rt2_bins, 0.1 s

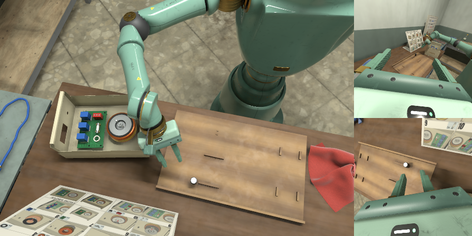R 574 -381 148, 43 33 -84, 38 -91 -17, 37. L 403 242 404, 49 -86 -13, -87 -48 -6, 110. Camera 755 -316 892, -39 -8 -92, -9 99 -4

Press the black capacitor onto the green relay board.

0 136 142 116 126 114 147 170 128 128 128 128 128 128 0
